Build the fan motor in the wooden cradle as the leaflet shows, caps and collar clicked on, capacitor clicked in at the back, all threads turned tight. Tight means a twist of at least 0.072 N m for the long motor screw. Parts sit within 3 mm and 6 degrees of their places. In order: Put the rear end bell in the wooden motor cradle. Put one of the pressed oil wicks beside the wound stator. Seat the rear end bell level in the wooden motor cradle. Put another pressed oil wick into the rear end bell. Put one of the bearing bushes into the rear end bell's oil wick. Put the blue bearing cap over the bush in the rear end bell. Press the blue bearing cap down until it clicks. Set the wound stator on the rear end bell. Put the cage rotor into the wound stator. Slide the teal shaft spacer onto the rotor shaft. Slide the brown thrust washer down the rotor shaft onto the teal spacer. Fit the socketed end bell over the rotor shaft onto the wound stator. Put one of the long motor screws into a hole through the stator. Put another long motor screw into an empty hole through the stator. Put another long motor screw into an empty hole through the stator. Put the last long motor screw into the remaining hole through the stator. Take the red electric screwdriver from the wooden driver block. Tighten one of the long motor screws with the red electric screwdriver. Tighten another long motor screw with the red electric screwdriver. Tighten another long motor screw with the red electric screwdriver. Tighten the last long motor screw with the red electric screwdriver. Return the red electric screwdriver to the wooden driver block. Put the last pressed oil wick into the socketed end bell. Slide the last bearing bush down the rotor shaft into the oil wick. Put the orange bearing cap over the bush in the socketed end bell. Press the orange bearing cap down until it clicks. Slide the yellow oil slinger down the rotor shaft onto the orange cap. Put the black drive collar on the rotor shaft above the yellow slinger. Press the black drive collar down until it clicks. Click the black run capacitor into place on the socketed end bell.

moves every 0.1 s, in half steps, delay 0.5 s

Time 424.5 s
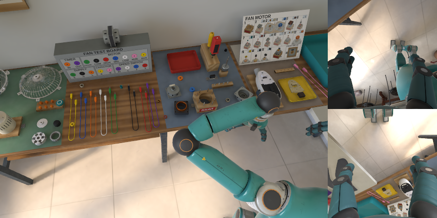C559 R663699336500600500407500537126t500425646i512574647m488574647e730654308 L584706344500600501593500464126t500575645i512426647m488426647e517673319

hold
R499492498e500508507 L500494500
R499476498502500499500e496514517 L499478498502500499500e499488503
R499458498e493506516 L501460497e498472501
R498446497502500499500e489494509 L501448497502500499500e500460500
R499444498e486488504 L501446497e502452496
R499456498e488486500 L500456500e500452493
R500462500e491484496 L500462500e499450487
R501470502e491486494 L501468502e498446482
R500482504498500501500e493496493 L504482502497502499500e499444479
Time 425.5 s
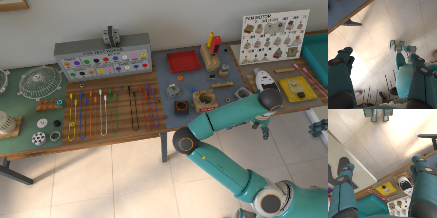C559 R663692336501600501407500537126t500425646i512574647m488574647e730655310 L584699344501600502593500464126t500575645i512426647m488426647e517669319

R501500506e495510496 L502498503e499452484
R502508503498500501500e497514499 L502506503498500501500e500476493
R501508502 Le501498502
hold
hold
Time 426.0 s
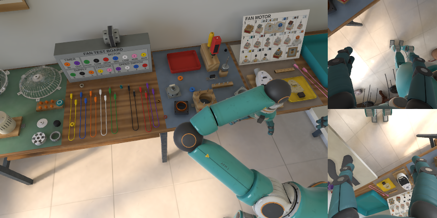C559 R663681336501600501407500537126t500425646i512574647m488574647e726651310 L584688344501600502593500464126t500575645i512426647m488426647e517656316

L499496498
B500501500
B500503500
B501506500
B501508500
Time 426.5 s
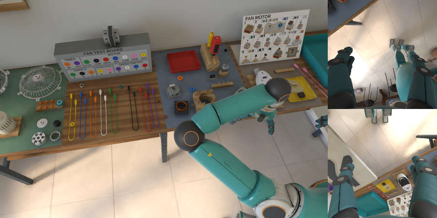C559 R663682336500600500407500537126t500425646i512574647m488574647e726653310 L584689345500600501593500463126t500575645i512426647m488426647e517650314

B501511500
B501513500
B502516501
B502518501
B502520500
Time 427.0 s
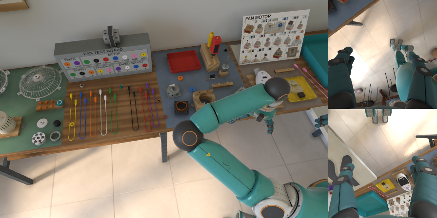C559 R662681337500600500407500537126t500425646i512574647m488574647e725653310 L583689345500600501593500463126t500575645i512426647m488426647e516650315

B502521500
B503524500
B503526501
B503528501
B503530501
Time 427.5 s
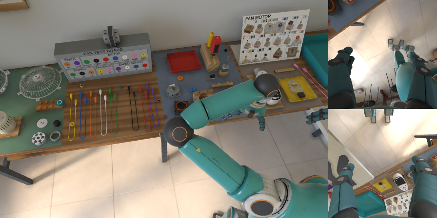C559 R654681341500600500407500537126t500425646i512574647m488574647e718653314 L575689349500600501593500464126t500575645i512426647m488426647e509650318

B503532500
B504533500
B504534500
B504535501
B504537501
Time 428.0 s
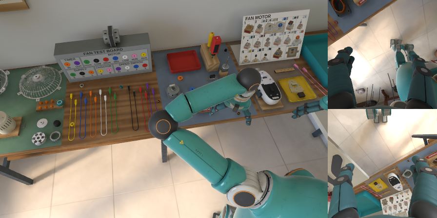C559 R642681347500600500407500537126t500425646i512574647m488574647e706653320 L563689355500600501593500464126t500575645i512426647m488426647e498650324

B504538501
B504538500
B504539500
B504540501
B504541501
